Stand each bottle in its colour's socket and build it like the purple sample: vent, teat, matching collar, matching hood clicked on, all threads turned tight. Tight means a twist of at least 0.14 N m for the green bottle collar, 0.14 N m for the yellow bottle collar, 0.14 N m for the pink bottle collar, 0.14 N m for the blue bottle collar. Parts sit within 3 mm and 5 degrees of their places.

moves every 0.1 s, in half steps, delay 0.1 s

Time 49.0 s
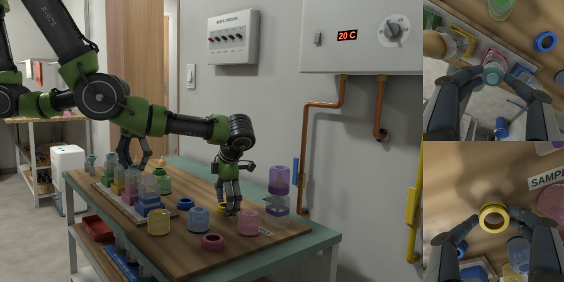C510 R513584480500600499536499407048t500468645i512532646m488532646e438510440 L445564499501600503587501450035t500526645i512475647m488474646e344520516

R436376531500514500500t500507499 L498466499t500504500i500496500m500496500
R417380539500514500500 L496440505t500500499i500500499m500500499
R401390546500514500500 L490424535500504500500t500499500i500499500m500501500
R391400551500516500500 L482422572500506500500t500499500m500501500
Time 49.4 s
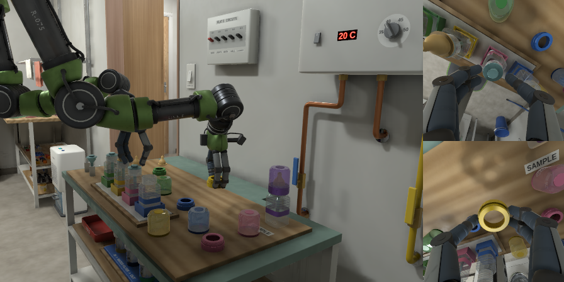C510 R502566485501600499529499404047t500468645i512533647m488531646e426515439 L444557500501600503586501450039t500528644i512473646m488473646e345520516

R384408555499516502500 L475440610500506500500t500501501m500500501
R379416558499516502500 L470460631500506500500
R376424559499516502500 L467480643500506500500
R373432560500516500500 L466490647500506500500
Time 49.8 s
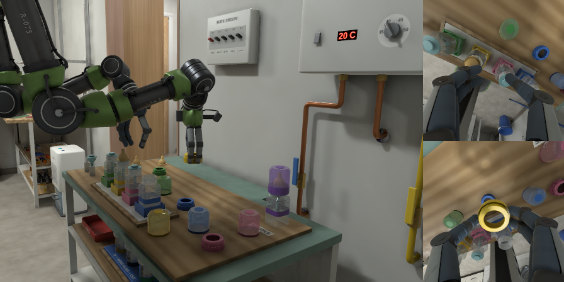C510 R483552494500600499521499402047t500468645i512533647m488531646e414518437 L440549519501600502585500447040t500529645i512472647m488472647e343520519

R371438561500518500500 L466498647500506500500
R370444563502518501500 L464504646499506502500
R368452564502518501500 L465510644
R366460564501518503500 L466514647500504500500
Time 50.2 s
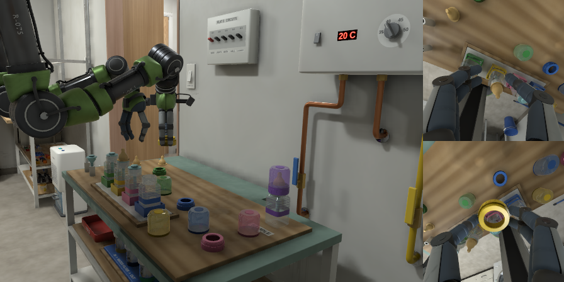C510 R463542504501600499511499401047t500468645i512533647m488531646e405520435 L435550543501600501583500444040t500529645i512472647m488472647e343520522

R363472565499518502500 L466516647500504500500
R363486565499518502500 L467518645500506500500
R368512562500520500500 L467522645
R381542556502520501500 L467526643500506500500
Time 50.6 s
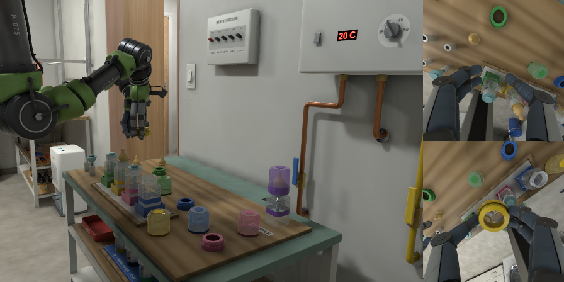C510 R441540515500600498501498400047t500468645i512533647m488531646e400520432 L430553566501600501581500442040t500529645i512472647m488472647e347519528

R412572540502516501500 L467530643
R448592522502510501500 L467532643502504501500
R476590509 L468536641502504501500
R491574501 L469542639502506501500
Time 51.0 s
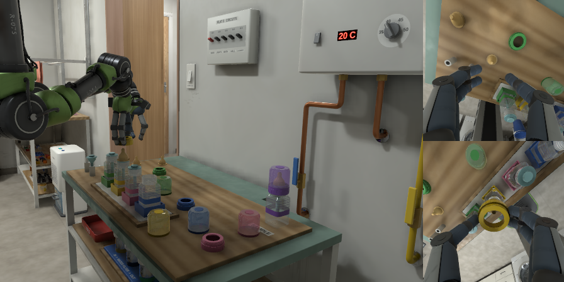C510 R430552520500600498493498400047t500468645i512533647m488531646e397520427 L425558590501600500580499440040t500529645i512472647m488472647e352516538

R498548499502502501500 L468550637499506502500
R499528497 L467556632499506502500
L472562619
R499506497500500500500 L476566600502504501500
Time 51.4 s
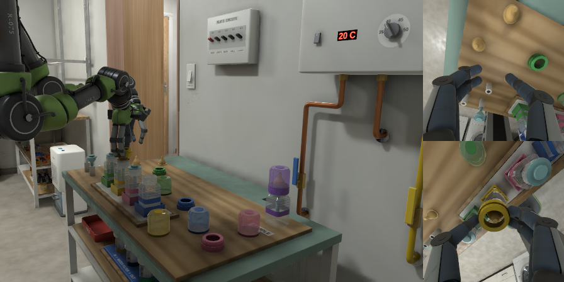C510 R430559520500600498492498400047t500468645i512533647m488531646e396520425 L420567612500600499578499437040t500529645i512472647m488472647e357511552

L482562570502504501500
L488554542
L493538521
L497522508
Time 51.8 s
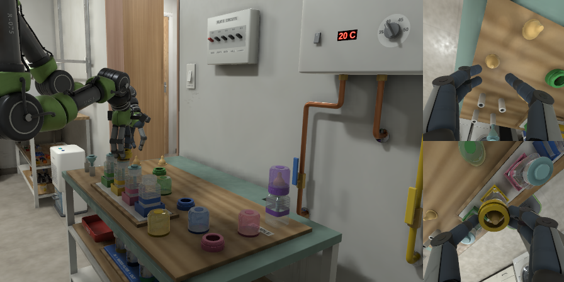C510 R430559521500600498493498400047t500468645i512533647m488531646e396520425 L418577621500600499577500436040t500529645i512472647m488472647e359506560

hold
hold
hold
hold
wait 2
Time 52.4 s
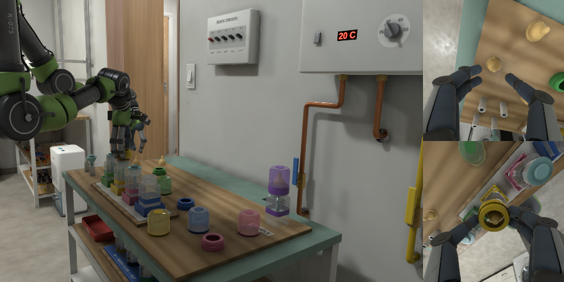C510 R430559520500600498493498400047t500468645i512533647m488531646e396520425 L418578622500600500577500436040t500529645i512472647m488472647e359506561

R502500494 L502498494
hold
hold
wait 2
R497506497501500503500 L499526496
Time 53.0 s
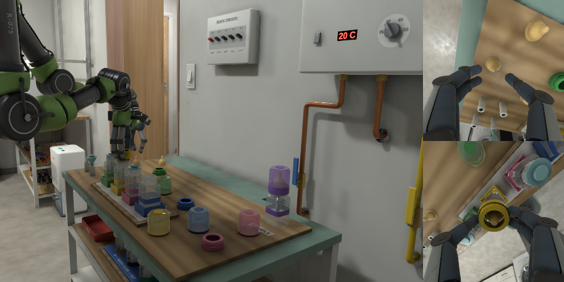C510 R430559520500600498493498400047t500468645i512533647m488531646e396520425 L418578621500600500577500436040t500529645i512472647m488472647e360506560

R495512496501498503500 L500552494501502498500
R495516496501488503500 L500566494
R497514497502476501500 L499562496
R497512497502458501500 L499546497500500500500
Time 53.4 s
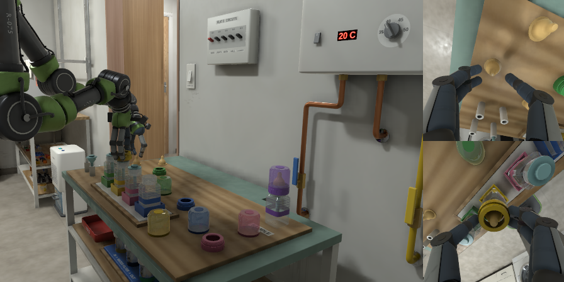C510 R430561520499600499496499400047t500468645i512533647m488531646e396520425 L418586621500600500576500435040t500529645i512472647m488472647e361504562

R497510497500446500500 L499530497t500496500i500504500m500505500
R499508497500434500500 L499516497t500495500i500505500
R499508496500430500500 L499508497t500495500i500505500m500506500
R499510496501426503500 Lt500495500i500505500m500506500
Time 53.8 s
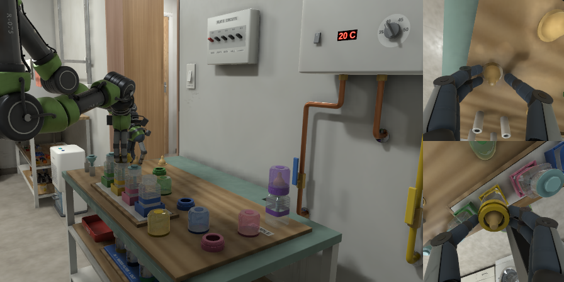C510 R429563520499600498525499403047t500468645i512533646m488531646e397520427 L418591621500600500576500435033t500526645i512475647m488476647e362503564

R499512496501426503500 Lt500495500i500505500m500506500
R501512496499430502500 Lt500495500i500505500m500506500
R501510496500438500500 Lt500495500i500505500m500506500
R501508496500458500500 Lt500498499i500501499m500502499
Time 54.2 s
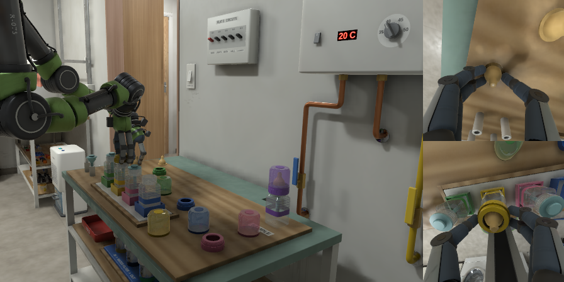C510 R429564519499600498561499421047t500467645i512533646m488531646e400520432 L418591621500600500576500435024t500522646i512479647m488481647e362503564

Lt500495498i500503499m500505498
R499500497 Lt500492497i500505498m500507497
hold
Li500506498
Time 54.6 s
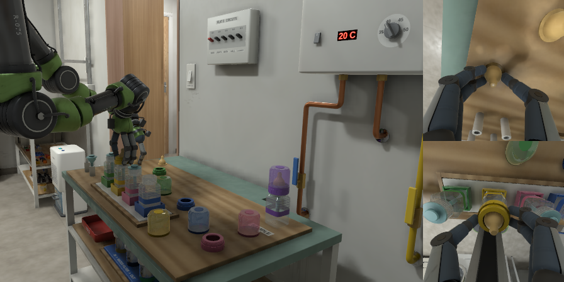C510 R429565519499600498571499430047t500468645i512533647m488531646e400520433 L418591621500600500576500435023t500521645i512480647m488481647e362503564

hold
Rt500504500i500496500m500498500 L499484497
R499498497t500499500i500499500m500499500 L499456496
R499496497t500498500i500501500m500501500 L505426480
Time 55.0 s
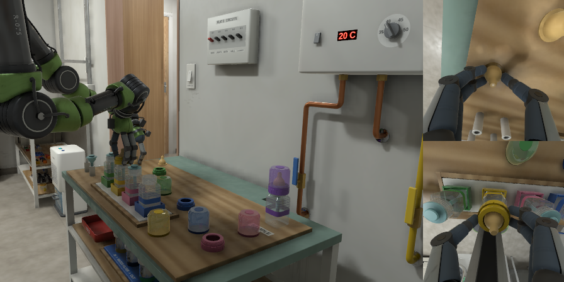C510 R429565519499600498571499430048t500467645i512533647m488531646e400520433 L418590621500600500576500435022t500520645i512480646m488482647e361503563

Rt500497500i500503500m500503500 L509402455
R499480497t500497500i500504500m500504500 L514396422
R499454497t500497500i500504500m500504500 L519402396
R505426493500502500500t500495500i500504500m500506500 L523414379500498500500
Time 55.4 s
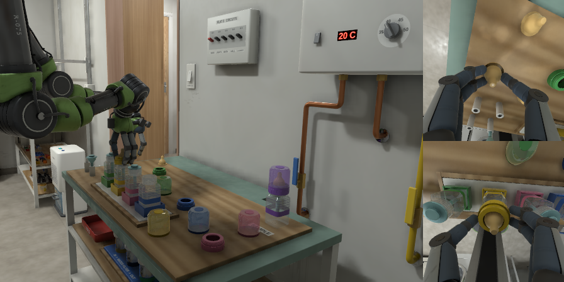C510 R429563519499600498571499430054t500464645i512536647m488534646e400520433 L420576614500600500576500435022t500520645i512480646m488482647e357510552

R512404483500508500500 L526426369
R533408460500518500500 L526436363
R557434433500526500500 L527444359
R578468408500530500500 L528450357
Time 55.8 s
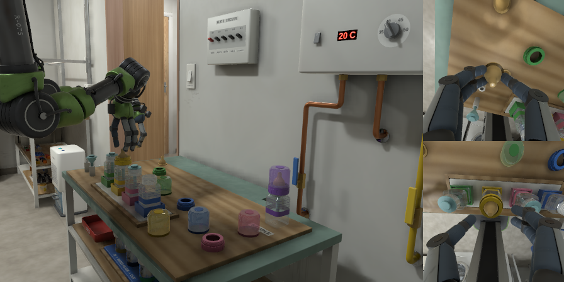C510 R432549516499600498567499426062t500460645i512539647m488539646e401520433 L424564593500600501577500436022t500520645i512480646m488482647e352516539

R590492393500532500500 L529454355
R595504391501530498500 L529458354499498502500
R595512389501530498500 L529462354
R595516391501528498500 L529466355
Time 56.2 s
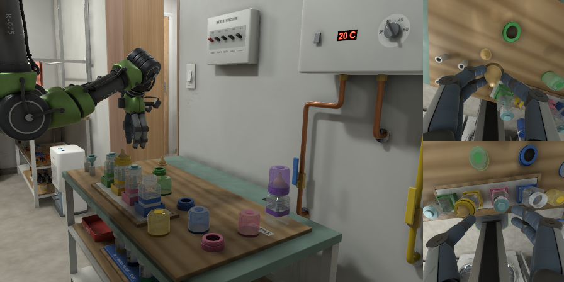C510 R447548500499600499554500416062t500460645i512539647m488539646e398520428 L429557570500600501577501436022t500520645i512480646m488482647e348518529

R595522391498528499500 L529468355
R595524391498526499500 L527472355
R595528391499526497500 L529476354
R595530391499526497500 L529480354
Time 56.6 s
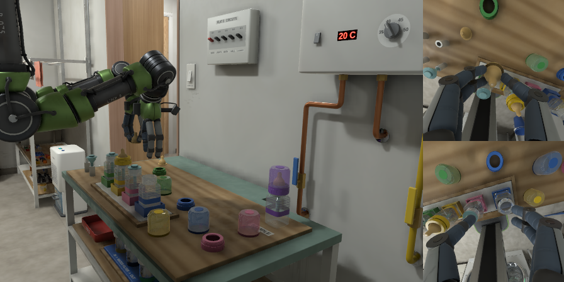C510 R462551483498600500540500408062t500460645i512539647m488539646e397520428 L434552547499600501577501437022t500520645i512480646m488482647e345519523

R592534392499526497500 L530482352
R592538392499528497500 L528486351498498499500
R592540394499528497500 L528492351
R592544394499528497500 L528500357
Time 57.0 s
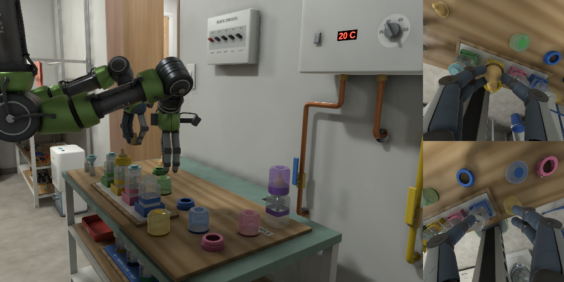C510 R477556466499600500526500403062t500460645i512539647m488539646e402520429 L439550524499600501578502437022t500520645i512480646m488482647e345520519

R591548396498526499500 L526508369
R588556397498526499500 L521516391
R586562403499528497500 L515524420500498500500
R577570410499528497500 L508524448
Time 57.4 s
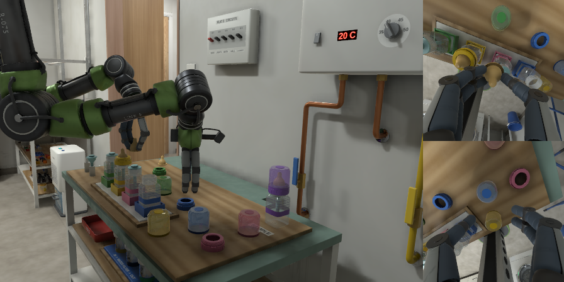C510 R492565449499600500511500401062t500460645i512539647m488539646e410519428 L444551503499600501578501437022t500520645i512480646m488482647e348519517

R565574423499526497500 L503520473
R548572440499522497500 L499512489
R530564462499518497500
R515550480499512497500
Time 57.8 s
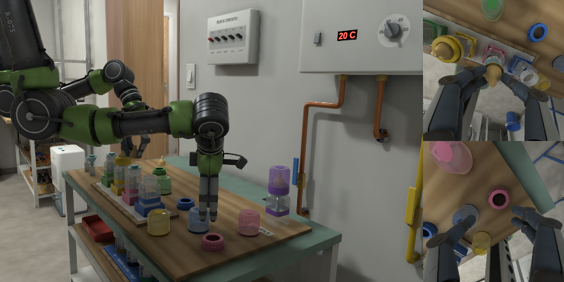C510 R503577437499600500497500400062t500460645i512539647m488539646e417518426 L445554499499600501579502438022t500520645i512480646m488482647e348519516

R508532490
hold
hold
hold
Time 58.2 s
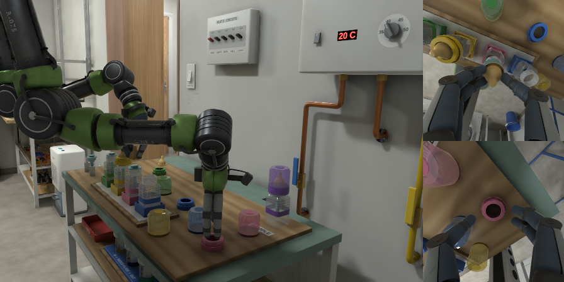C510 R505582435500600500493500400062t500460645i512539647m488539646e418518426 L445555499499600501578502438022t500520645i512480646m488482647e348519516

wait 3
R497498503 L496500501
R496498505 L495500502
hold
hold
